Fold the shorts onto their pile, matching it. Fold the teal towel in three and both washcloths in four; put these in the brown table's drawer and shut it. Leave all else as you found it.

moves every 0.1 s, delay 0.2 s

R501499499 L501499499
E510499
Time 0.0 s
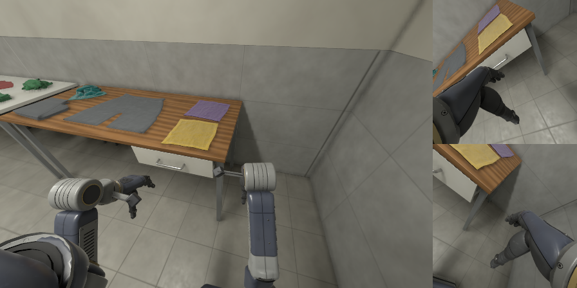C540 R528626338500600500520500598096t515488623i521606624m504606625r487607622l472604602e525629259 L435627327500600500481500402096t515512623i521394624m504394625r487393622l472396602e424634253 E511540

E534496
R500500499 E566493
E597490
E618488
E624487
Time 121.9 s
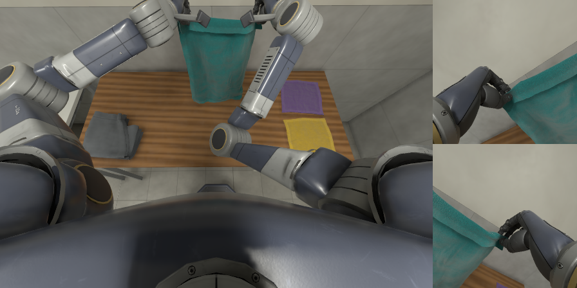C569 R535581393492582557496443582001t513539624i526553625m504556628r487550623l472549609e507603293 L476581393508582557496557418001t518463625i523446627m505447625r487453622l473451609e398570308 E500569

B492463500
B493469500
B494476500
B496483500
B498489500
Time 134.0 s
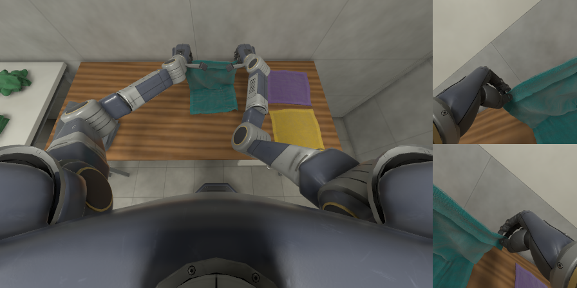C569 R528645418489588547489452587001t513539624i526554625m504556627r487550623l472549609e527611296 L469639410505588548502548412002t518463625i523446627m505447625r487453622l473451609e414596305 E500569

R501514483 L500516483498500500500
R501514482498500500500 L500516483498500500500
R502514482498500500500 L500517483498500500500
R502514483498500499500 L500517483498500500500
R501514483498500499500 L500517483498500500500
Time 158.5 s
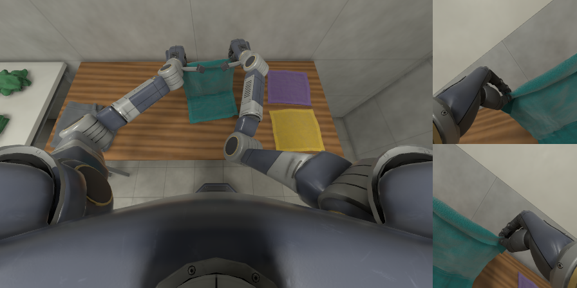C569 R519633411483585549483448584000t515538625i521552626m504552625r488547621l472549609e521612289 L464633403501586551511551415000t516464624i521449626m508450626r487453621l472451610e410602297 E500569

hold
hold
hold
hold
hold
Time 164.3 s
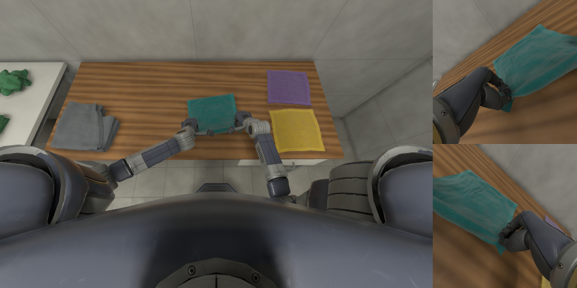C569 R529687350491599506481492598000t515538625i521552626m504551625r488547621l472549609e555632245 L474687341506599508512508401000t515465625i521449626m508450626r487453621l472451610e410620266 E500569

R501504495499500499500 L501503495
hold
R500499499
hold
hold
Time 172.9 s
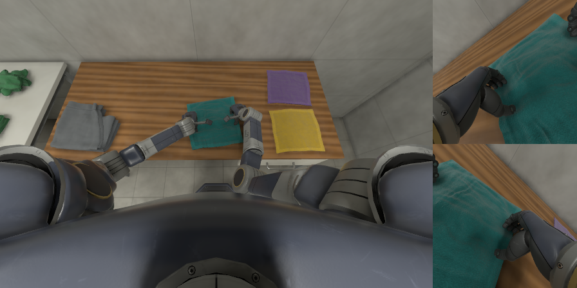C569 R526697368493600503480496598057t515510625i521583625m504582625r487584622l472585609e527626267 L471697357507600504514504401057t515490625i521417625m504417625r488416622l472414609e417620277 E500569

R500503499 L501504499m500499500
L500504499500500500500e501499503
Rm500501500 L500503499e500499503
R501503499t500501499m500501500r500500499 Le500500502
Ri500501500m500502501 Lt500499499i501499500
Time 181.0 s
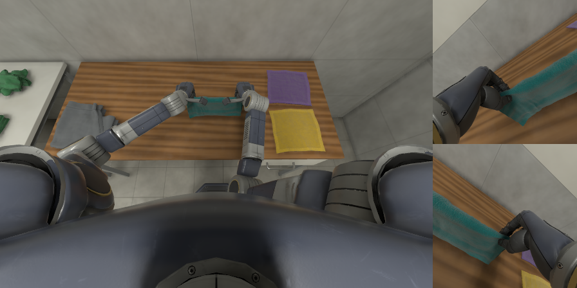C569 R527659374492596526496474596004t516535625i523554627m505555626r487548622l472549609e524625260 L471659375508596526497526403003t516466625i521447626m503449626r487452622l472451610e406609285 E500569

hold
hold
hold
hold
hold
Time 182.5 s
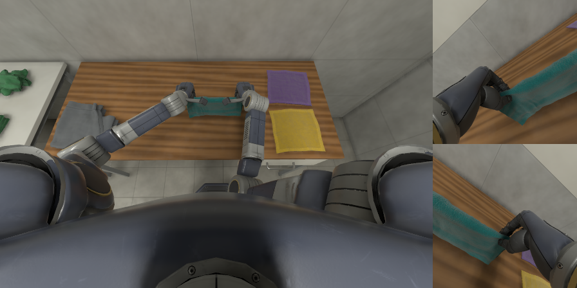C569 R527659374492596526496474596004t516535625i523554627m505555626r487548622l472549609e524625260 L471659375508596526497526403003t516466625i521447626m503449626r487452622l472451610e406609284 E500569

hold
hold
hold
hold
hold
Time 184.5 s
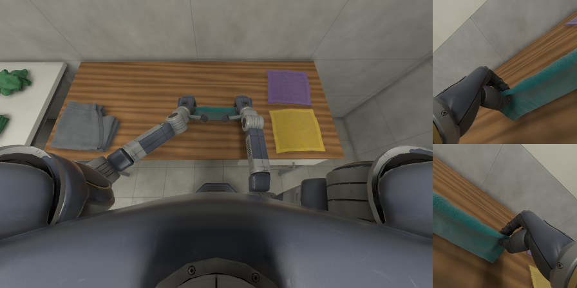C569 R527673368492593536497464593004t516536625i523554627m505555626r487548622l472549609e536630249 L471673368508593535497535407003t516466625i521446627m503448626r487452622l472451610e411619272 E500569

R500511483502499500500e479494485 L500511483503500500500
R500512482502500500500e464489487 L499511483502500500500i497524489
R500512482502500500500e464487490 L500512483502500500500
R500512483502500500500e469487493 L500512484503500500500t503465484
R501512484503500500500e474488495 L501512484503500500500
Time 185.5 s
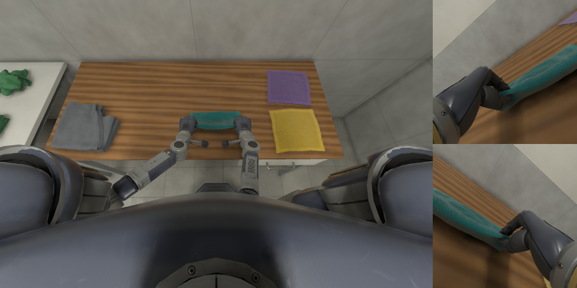C569 R527686350492589545497455589004t516536625i523554627m505555626r487548622l472549609e518622236 L471686350509589545497545411003t516465625i522446627m503448626r487452622l472451610e415625251 E500569

R501512484502500500500e485492504 L500512484502500500500
R501512485502500499500e485491508 L500512485
R501511486502500499500m500489494e486492510 L500511486501500500500
R500510488e488493511 L501510488502500500500
R501507491501500500500e492495510 L501508490
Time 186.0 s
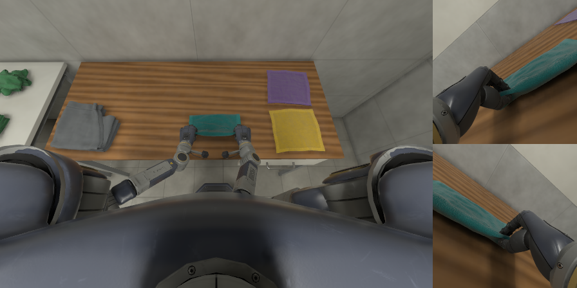C569 R528693342492587548497451587004t516536625i523554627m505555626r487548622l472549609e510617238 L472693342509587548497548412003t516465625i522446627m503448626r487452622l472451610e414624250 E500569

R501505493e495497507 L501505493
R501503495e498499504 L501502496
hold
hold
hold
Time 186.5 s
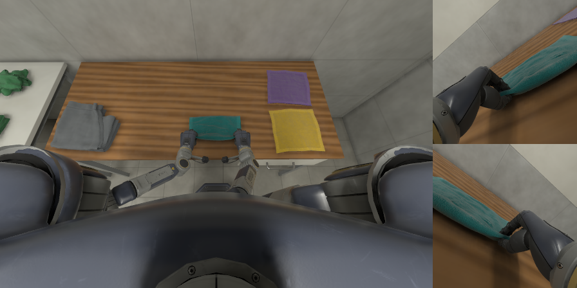C569 R528696338492587549497450587004t516536625i523554627m505555626r487548622l472549609e506615242 L472696339509587549497549413003t516465625i522446627m503448626r487452622l472451610e413624250 E500569

hold
Rt504534484 L500499499501500500500t503466485
Rt502523491i497487495m499497497r500506501l498507501 Lt501478491i498514494m501502497r499494501l499494501
R500499499t500499498i498506499m499510499r500516501l498517502e496499505 Lt499500498i499493500m501487499r499484501l498484501
Rt499482500i499519499m499519500r499524501l500525501e496498506 Lt499516500i499481499m501480500r500472501l499475500
Rt500479500i500519499m500516499r500522499l501519500 Lt498520500i499481499m501484499r500481499l501477499
Rt500479500i500518498m500514500r501514499 Lt499520500i499483498m500485499r502490498
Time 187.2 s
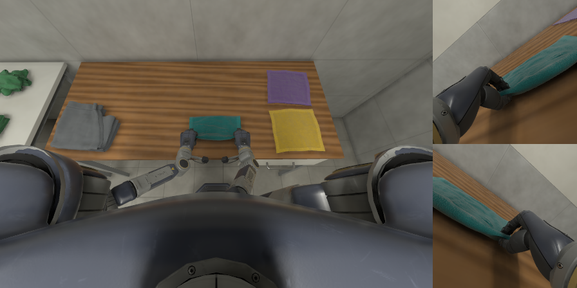C569 R527696338492587549497450587008t515536624i521558627m504561625r487557623l470560611e505614243 L471696339509586550497550413008t516465624i522442627m504441625r486442623l471441611e413623250 E500569

Rt500492500i500508499m500505500r501507498l502507499 Lt499508500i499492499m500493500r501495498l502493499
R501499499t500499500i500502499m500502500r501503499l501505499
Lt500498500
Li500501500
Rt500501500 Lt500499500
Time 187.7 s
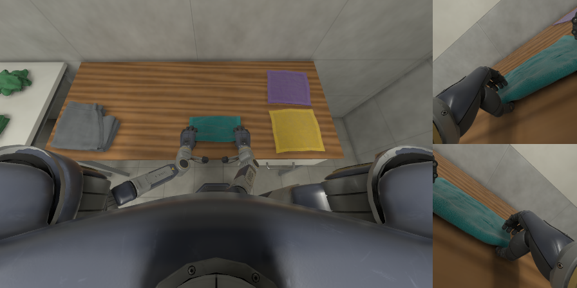C569 R528696338492587549497450587046t515516624i521577625m504576625r487576621l472578610e505614243 L471696339509586550497550413046t515484624i521423625m504423626r488424621l473421609e413623250 E500569

L501499499
Re497499505
R501499499 L501498499
R501498500
L500498499
R500498499
Le499499503
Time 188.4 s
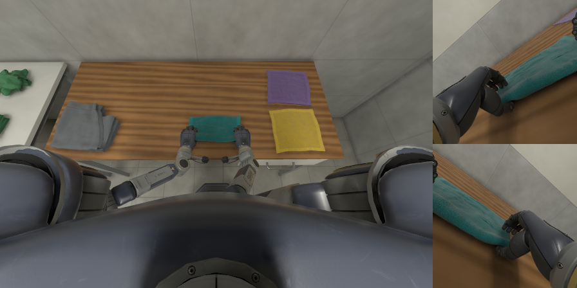C569 R528695338492587549497450587044t515517624i521576625m504576625r488577621l472579609e504613244 L472695339509586550497550413044t515483624i521424625m504423626r488423621l473421609e413623250 E500569

L501498499
R501499499 Le497498506
R501498499
L501499500e498499505
R500499499 L500498500
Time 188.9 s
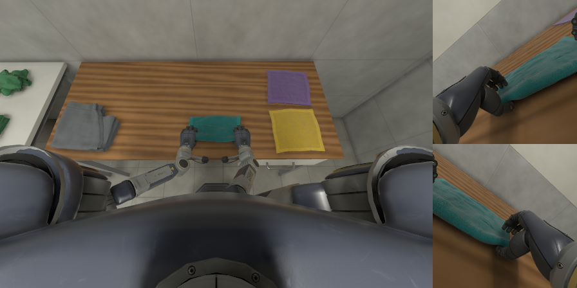C569 R528695338492587549497450587044t515517624i521576625m504576625r488577621l472579609e504613244 L472695339509586550497550413044t515483624i521424625m504423626r488423621l473421609e412623252 E500569

hold
R500499499
L501499499
R501499499
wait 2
R501494495 L501494494499500501500e493496503
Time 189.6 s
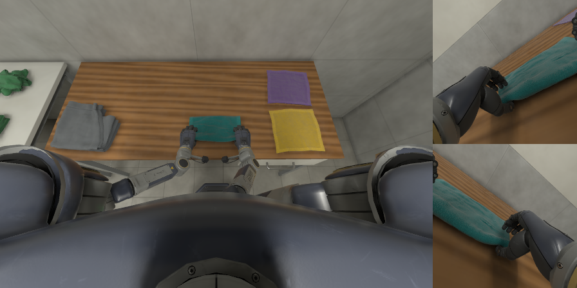C569 R528694338492587549497450587044t515517624i521576625m504576625r488577621l472579609e504613244 L472694339509586550497550413044t515483624i521424625m504423626r488423621l473421609e411622253 E500569

R501487490499500500500e503499478 L500488490498500501500e480486526
R500481490497500500500e508500467 L500486491498500500500e477477551
R500479493496500500500e502496477 L501490496e488483541
R500487497e497495492 Le498494515
R501496499e498498499
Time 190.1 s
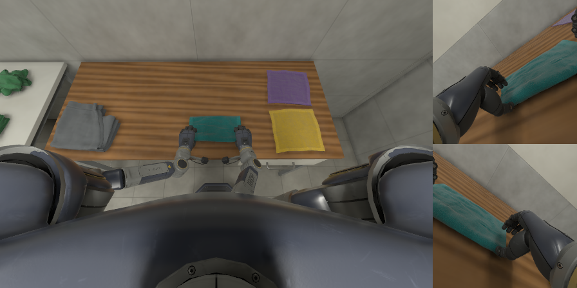C569 R528688335492588547497453588044t515517624i521576625m504576625r488577621l472579609e505612235 L472690336509587548497548412044t515483624i521424625m504423626r488423621l473421609e404617265 E500569

hold
hold
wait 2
R501497506497500500500t500499500i500501500m500502500r500502500l500502500e495498510 L500495507496500501500t500501500i500498500m500499499r500498500l500498500
R502494515493499500500e489496522 L499490515492500501500
R502491522490499500500r500501500e485493533 L498485521489500500500m500499500l500499500
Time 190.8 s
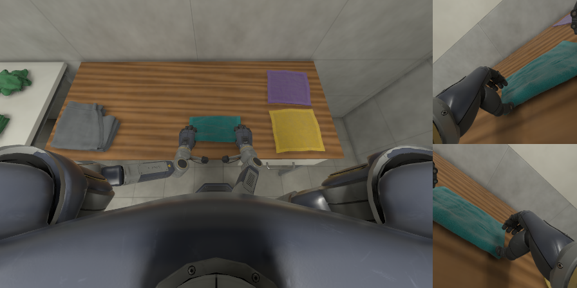C569 R527686335492589546497454589044t515517624i521576625m504576625r488577621l472579609e504611233 L472689336509588547497548412044t515483624i521424625m504423626r488423621l473421609e404615268 E500569

R501488527488500500500t500499500 L497481525487499500500t500501500
R502485527488500500500e483484544 L499477524488500501500
R502482523490500500500 L501475522490501501500
R501480520492500499500 L501474520492500500500e495478530
R501478520494499499500 L501474519493500500500
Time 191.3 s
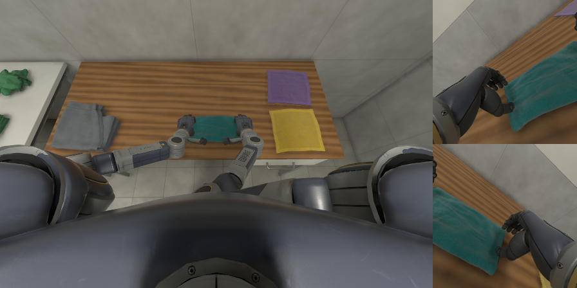C569 R528681346491596528496472596046t515516624i521577625m504578625r488578621l472580609e496606252 L470681347507596528497529404047t515484624i521422625m504422625r488422621l473420609e400609275 E500569

R501475519495499499500 L501473518494501500500
R500473518494500500500 L501472517495500500500
R500470517494500500500e493465533 L501471516495500501500
R501468515495499500500e495464530 L502470515494500501500
R500470512495499500500 L502471513495500500500e500471522
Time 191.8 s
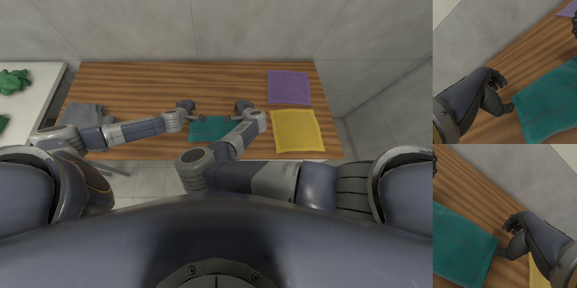C569 R528668357492599515496485599047t515516624i521577625m504578625r488578621l472580609e490591272 L470667357507599516496516401047t515484624i521422625m504422625r488422621l473420609e398597290 E500569

R500473509495500499500 L502474510496501500500
R500477506497500500500 L502479507496501500500
R500482503498499500500 L502484504497500500500
R501489501 L501491502
R501496499499500500500
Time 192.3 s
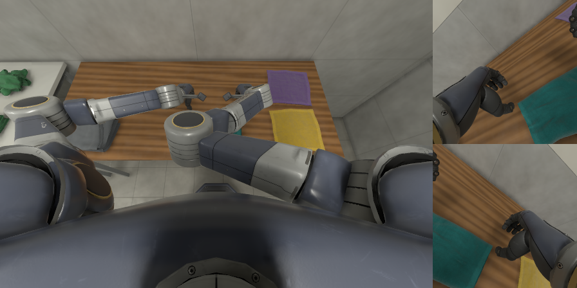C569 R527653364492600506495493600047t515516624i521577625m504578625r488578621l472580609e488574283 L471652364507600506495506400047t515484624i521422625m504422625r488422621l473420609e398582300 E500569

L501500499
hold
hold
hold
Re501507498
Re501522490
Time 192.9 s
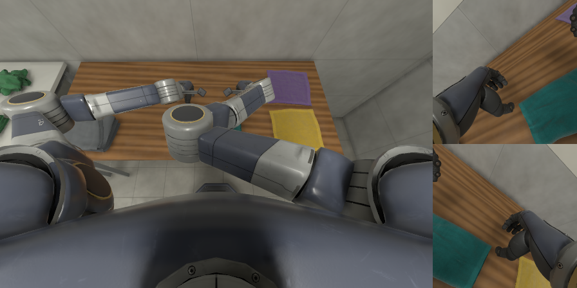C569 R528650364493600504495495600047t515516624i521577625m504578625r488578621l472580609e488571284 L471650365507600505495505400047t515484624i521422625m504422625r488422621l473420609e398581301 E500569

Re503535484
Re506540482
Re510539483
Re514539484
Re517538485
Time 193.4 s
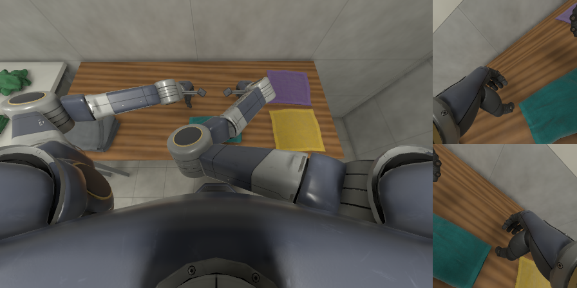C569 R528650364493600504495495600047t515516624i521577625m504578625r488578621l472580609e489584277 L471650365507600505495505400047t515484624i521422625m504422625r488422621l473420609e398581301 E500569

Re520536486
Re523535488
Re526533489
Re528531491
R501499500e529528493
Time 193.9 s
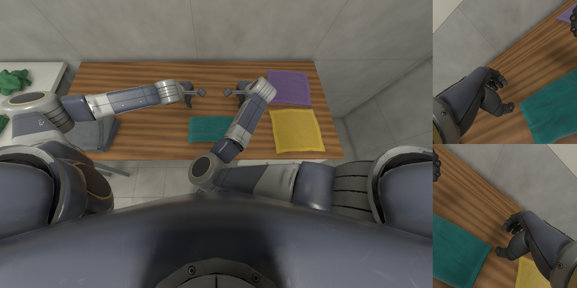C569 R527650364493600504495495600047t515516624i521577625m504578625r488578621l472580609e499605269 L471651365507600505495505400047t515484624i521422625m504422625r488422621l473420609e398581301 E500569

R501500499e526522495
Re515511498
hold
hold
R500499499
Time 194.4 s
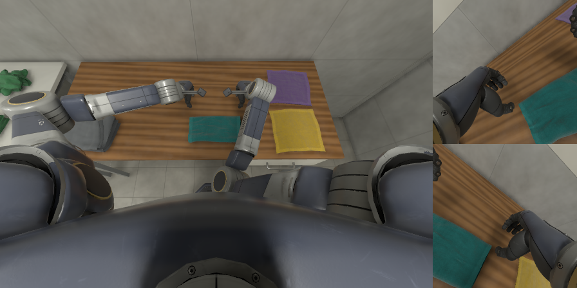C569 R527650364493600504495495600047t515516624i521577625m504578625r488578621l472580609e512618265 L471650365507600505495505400047t515484624i521422625m504422625r488422621l473420609e398581301 E500569

Le500511495
Le501526487
Le504533483
L501499499e507533482
L501499499e510532483
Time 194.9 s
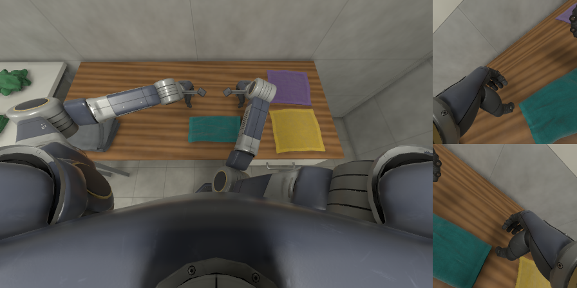C569 R527650364493600504495495600047t515516624i521577625m504578625r488578621l472580609e512618265 L471650365507600505495505400047t515484624i521422625m504422625r488422621l473420609e398586298 E500569

Le512532482
Le514531482
Le513524486
hold
hold
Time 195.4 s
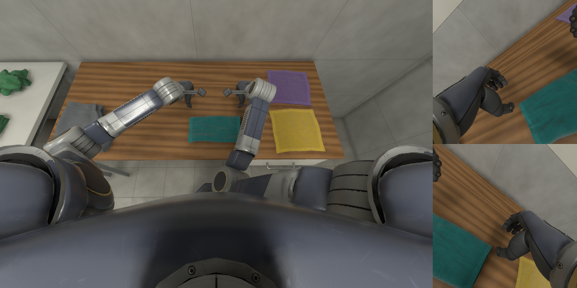C569 R527650364493600504495495600047t515516624i521577625m504578625r488578621l472580609e512618265 L471650365507600505495505400047t515484624i521422625m504422625r488422621l473420609e403605288 E500569

hold
B500496500
B500489500
B501480500
B502471500
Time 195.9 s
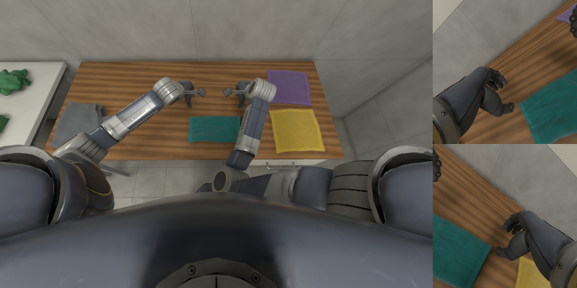C569 R528650364493600504495495600047t515516624i521577625m504578625r488578621l472580609e513618265 L471650365507600505495505400047t515484624i521422625m504422625r488422621l473420609e406607286 E500569

B502463500
B502456500
B502450501
B502444501
B502440501
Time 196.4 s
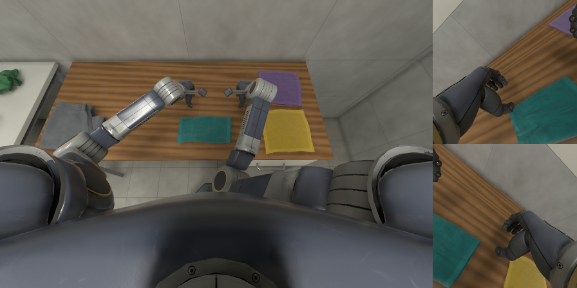C569 R528650364493600504495495600047t515516624i521577625m504578625r488578621l472580609e513618265 L472650365507600505495505400047t515484624i521422625m504422625r488422621l473420609e406607286 E500569

B503437500
B503434500
B503433501
B503433501
B503433500
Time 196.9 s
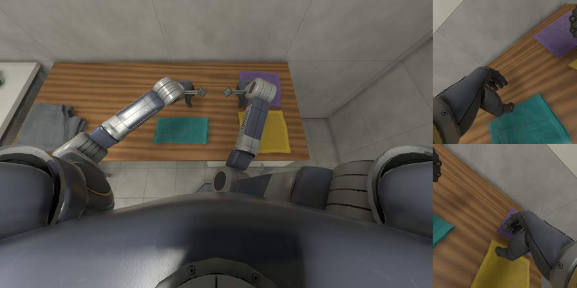C569 R528650364493600504495495600047t515516624i521577625m504578625r488578621l472580609e512618265 L471650365507600505495505400047t515484624i521422625m504422625r488422621l473420609e405607286 E500569

B503435500
B502439501
B502443501
B502448500
B502454500
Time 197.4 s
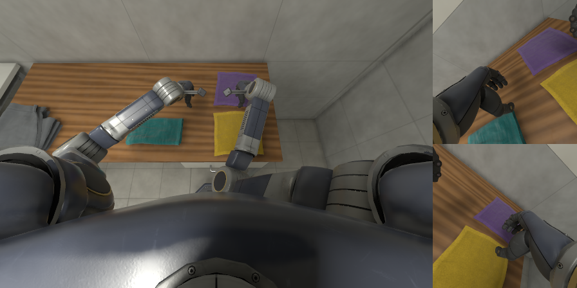C569 R527650364492600504495495600047t515516624i521577625m504578625r488578621l472580609e511618265 L471650365507600505495505400047t515484624i521422625m504422625r488422621l473420609e404607286 E500569

B502461500
B502468501
B501476501
B500485500
B500493499
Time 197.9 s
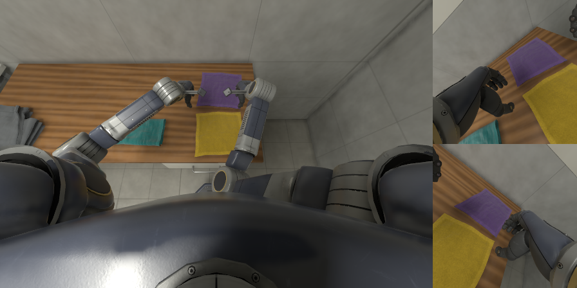C569 R527650364492600504495495600047t515516624i521577625m504578625r488578621l472580609e511618265 L471650365506600505495505400047t515484624i521422625m504422625r488422621l473420609e404607286 E500569

hold
hold
hold
hold
hold
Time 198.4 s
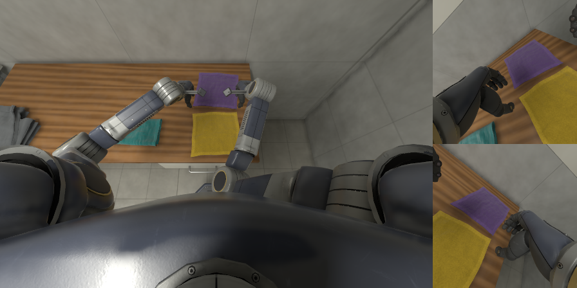C569 R527650364493600504495495600047t515516624i521577625m504578625r488578621l472580609e512618265 L471650365507600505495505400047t515484624i521422625m504422625r488422621l473420609e405607286 E500569

hold
R501502499 L501502499
R500508499e500508501 L500508499e500509501
R500516498e499517502 L500515499e500517501
R500521499e500521501 L500521499e500521501
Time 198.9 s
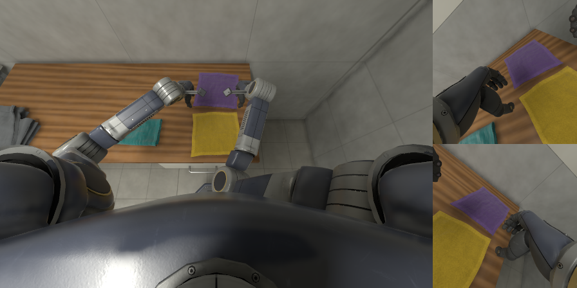C569 R527651364492600504495495600047t515516624i521577625m504578625r488578621l472580609e512618265 L471651365507600505495505400047t515484624i521422625m504422625r488422621l473420609e405607286 E500569

R501525499e502521500 L501525499e501522499
R501523499e501521500 L501523499e501521499
R501521499e500520501 L501520499e501521500
R501519499e500520501 L501519499e500520501
R501519498e500520501 L500519498e500519501
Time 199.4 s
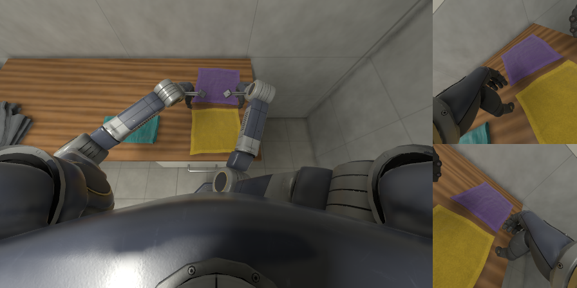C569 R527652364493600504495495600047t515516624i521577625m504578625r488578621l472580609e513619264 L471652365507600505495505400047t515484624i521422625m504422625r488422621l473420609e405608285 E500569

R501519499e499519501 L500519499e500520501
R500520499e499519502 L501519499e501520501
R501518499e499519502 L501518499e500519501
R501518499e500519501 L501519499e500519501
R501517499e499519502 L501517499e500518501
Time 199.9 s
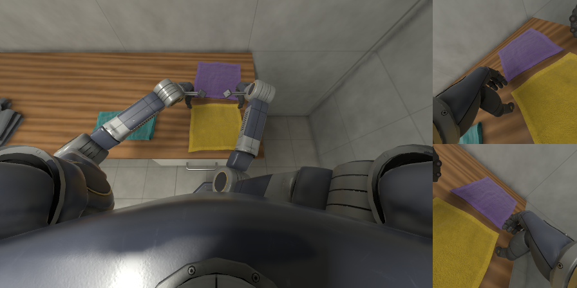C569 R527652364493600504495495600047t515516624i521577625m504578625r488578621l472580609e513619264 L471652365507600505495505400047t515484624i521422625m504422625r488422621l473420609e405608285 E500569

R500512499e497517503 L501511499e499516503
L500504499
hold
R501499499
hold
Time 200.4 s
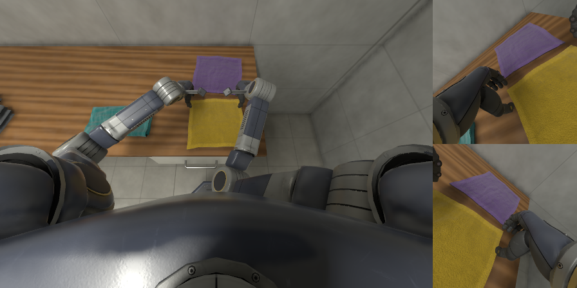C569 R527650364493600504495495600047t515516624i521577625m504578625r488578621l472580609e512618265 L471650365507600505495505400047t515484624i521422625m504422625r488422621l473420609e405607286 E500569

hold
B499501500
B490503500
B476506499
B466508499
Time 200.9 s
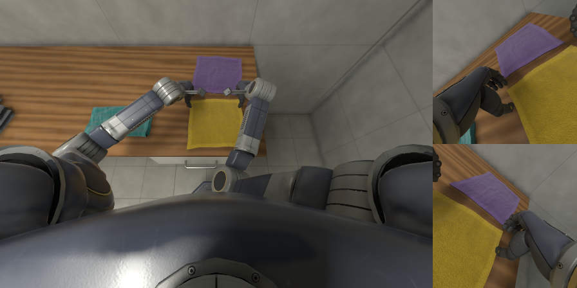C569 R527650364493600504495495600047t515516624i521577625m504578625r488578621l472580609e512618265 L471650365507600505495505400047t515484624i521422625m504422625r488422621l473420609e405607286 E500569

B465508499
B475506499
B490502499
L502504508
hold
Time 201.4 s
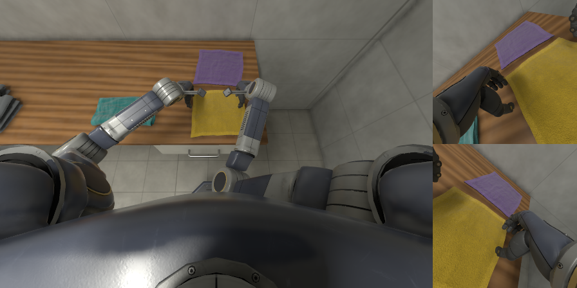C568 R528649365493600505495494600047t515516624i521577625m504578625r488578621l472580609e513618268 L471649366507600506495506400047t515484624i521422625m504422625r488422621l473420609e405608289 E500569

hold
hold
hold
hold
hold
